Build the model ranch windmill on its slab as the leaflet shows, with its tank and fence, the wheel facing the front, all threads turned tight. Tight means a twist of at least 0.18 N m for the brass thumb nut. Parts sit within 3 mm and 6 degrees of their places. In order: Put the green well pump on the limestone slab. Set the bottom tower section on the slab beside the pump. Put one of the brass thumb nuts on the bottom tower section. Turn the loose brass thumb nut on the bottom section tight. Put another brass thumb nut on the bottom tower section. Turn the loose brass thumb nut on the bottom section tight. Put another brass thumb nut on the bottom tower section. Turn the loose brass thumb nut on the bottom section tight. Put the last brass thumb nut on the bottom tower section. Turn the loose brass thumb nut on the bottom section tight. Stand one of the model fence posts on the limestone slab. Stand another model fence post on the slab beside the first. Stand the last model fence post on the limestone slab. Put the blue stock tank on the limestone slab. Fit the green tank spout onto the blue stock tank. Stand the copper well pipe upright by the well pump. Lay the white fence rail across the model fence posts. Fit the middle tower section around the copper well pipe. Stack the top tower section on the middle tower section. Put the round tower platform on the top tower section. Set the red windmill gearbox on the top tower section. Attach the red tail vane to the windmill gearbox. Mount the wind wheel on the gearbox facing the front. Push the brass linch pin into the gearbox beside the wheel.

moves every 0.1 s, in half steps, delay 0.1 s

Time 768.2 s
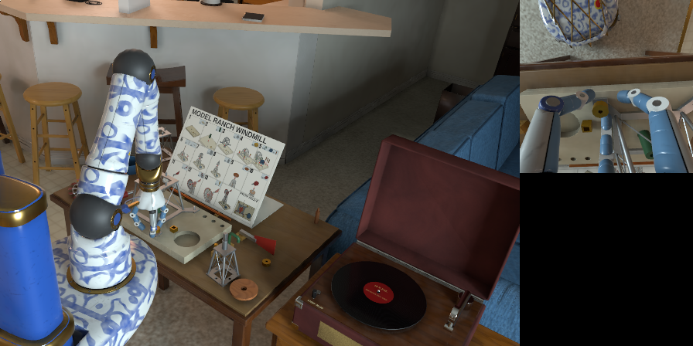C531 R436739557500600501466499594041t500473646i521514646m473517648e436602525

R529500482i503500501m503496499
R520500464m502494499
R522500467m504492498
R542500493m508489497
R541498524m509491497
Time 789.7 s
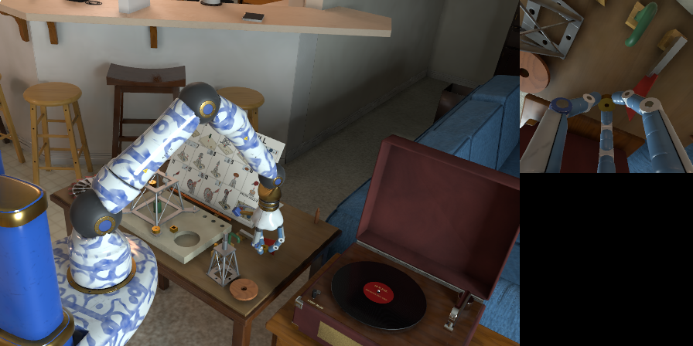C531 R522732543502600501570498572020t500482647i516509646m485509647e470611516

R425460572499568503500t500511495i487493493m514491492
R420470576501568502500m515491492
R418478577500568500500
R415484576500570500500i487493493
R416490573501568502500m515490492
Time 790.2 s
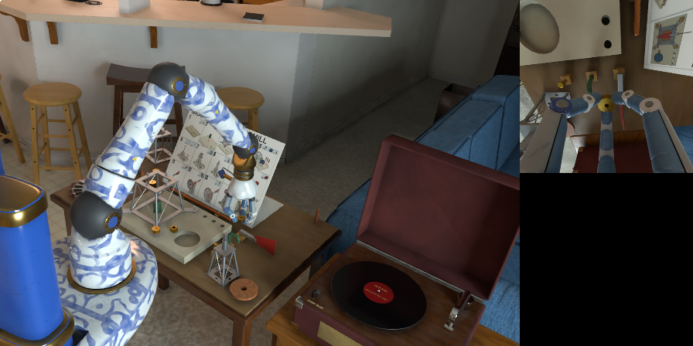C531 R501723564502600501599498517020t500483647i516509646m485509647e451607527

R414494574501568502500
R413498575500568500500
R410504575500568500500
R417512568501564502500
R425522558501558502500
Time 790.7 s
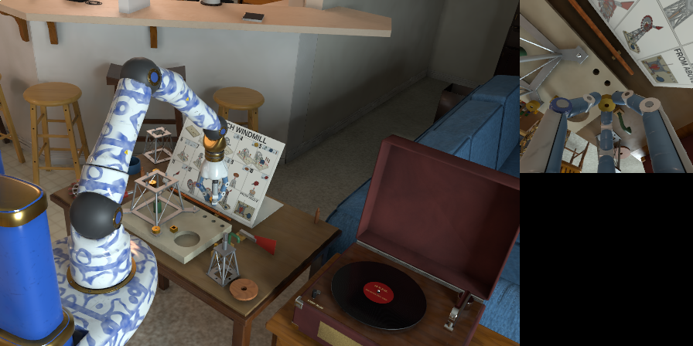C531 R478723584501600501589499455020t500483647i515509646m485509647e434612537

R443534545502548499500
R460544530502538499500
R479542515501522502500
R493534504501510502500
R500520500t500509496i489495495m512491493
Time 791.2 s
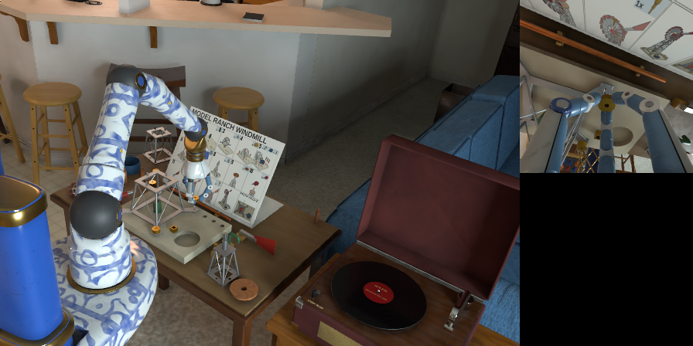C531 R467733594501600501569500427020t500483647i515509646m485509647e428619544

Rt500508497i491496496m510493495
hold
hold
Rm511493494
hold
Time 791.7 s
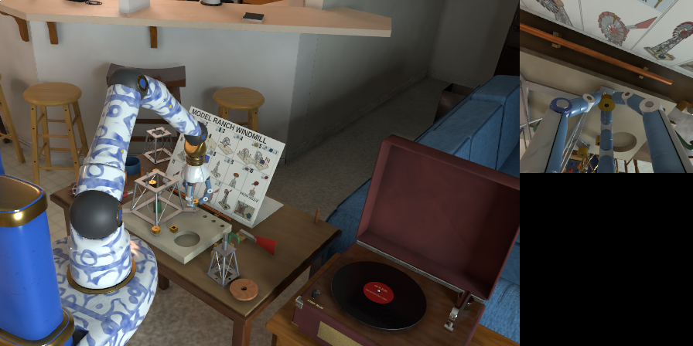C531 R467734594501600501568500427020t500482647i515509646m484509647e428620545

hold
R499500498
R500504500498500504500
R498506501497500507500
R500506500
R500504500
hold
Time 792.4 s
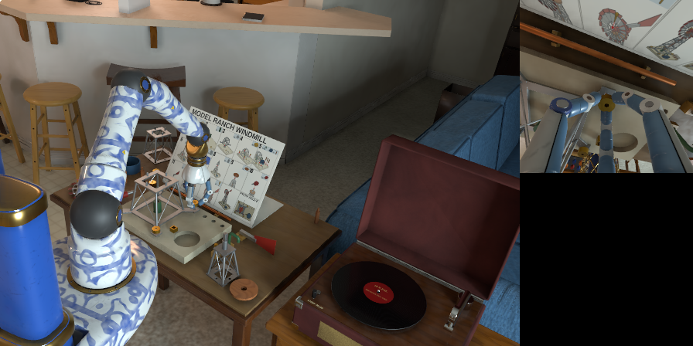C531 R467736594498600500568501427020t500482647i515509646m484509647e430621546

R500504500
R500504500
R500506500
R500506500
R500506500
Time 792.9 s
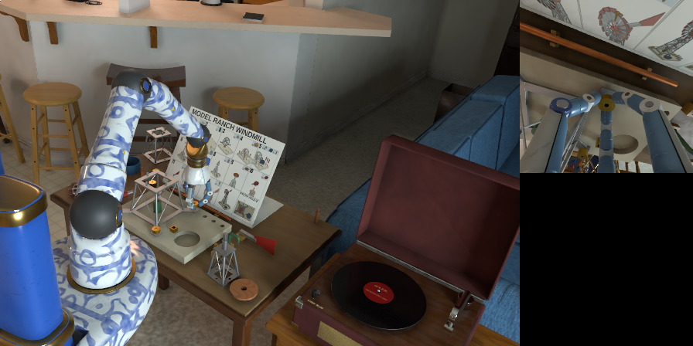C531 R467737594498600500568501427020t500482647i515509646m484509647e430622546

R500508500
R500506500
hold
Rt500510495i490495495m512492493
Rt500508496i491496496m511493494
Rt500509496i490496496
Rt500504498i495498498m506496497
Rt500500501i500499500m500500501
Rt500499500i501500500m499500500
Rt500499500i501501500m499501500
Rt500498499i502502499m498501499
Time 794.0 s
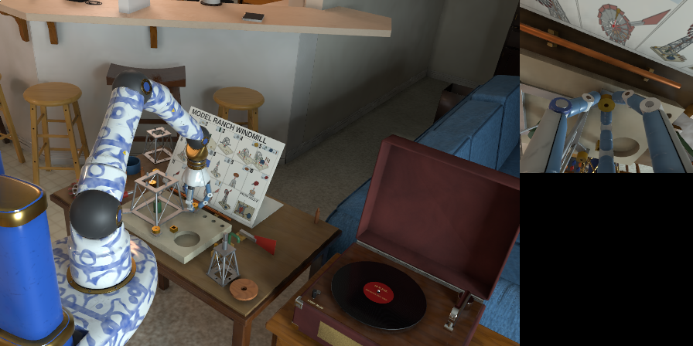C531 R467738594498600500568501427024t500480647i517509646m483510647e430622546

Rt500497500i502502500m498502500
Rt500491499i507505500m493504499
Rt500493500i506504501m494504500
hold
hold
hold
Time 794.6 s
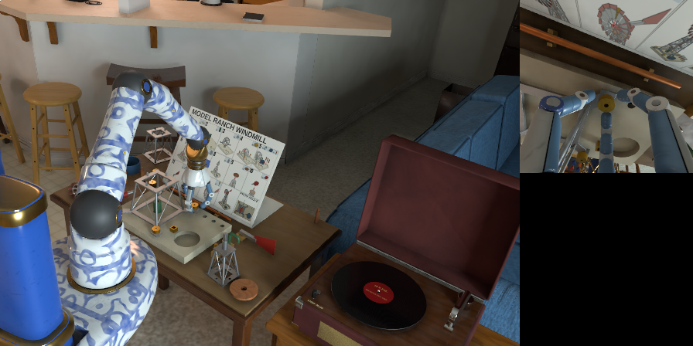C531 R467738594498600500568501427039t500472647i524514647m476514647e430622546

hold
R499498498499492498500
R499496498502478496500
R504496483504478495500
R512498455502488496500
R513498464
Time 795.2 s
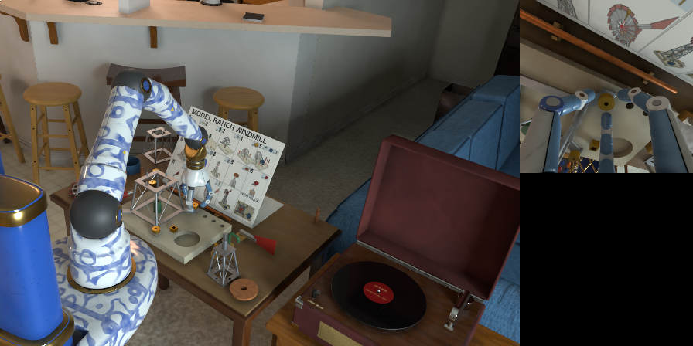C531 R467738591501600501576500436040t500472647i524514647m476514647e431619544

R510500505
R520500532t500504499
R543500528
R538500523t500506498
R505500539t500509498
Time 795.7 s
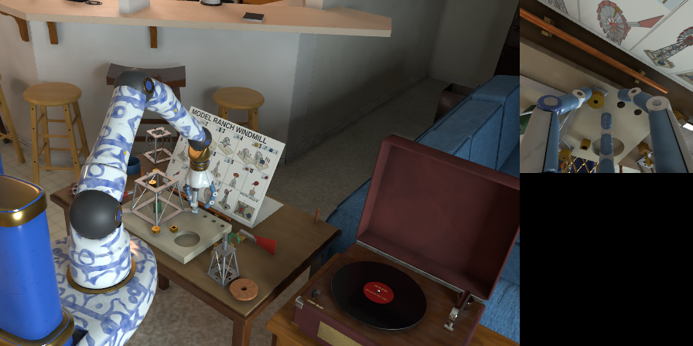C531 R473738593501600501577500436043t500466648i524514647m476514647e434622546

R471500537t500508498
R457500510t500501500
R460500499t500498500
R463500520m499496500
R479500515
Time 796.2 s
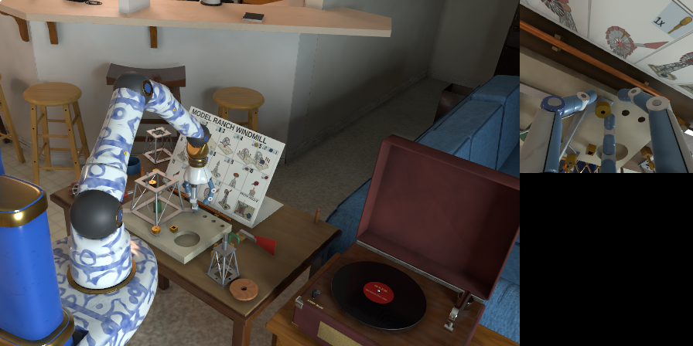C531 R467738598501600501577500436043t500473646i524514647m474522648e429624547

R502500477m506491498
R521500442m508489497
R524500429m505493498
R516500457m500499500
R510500505
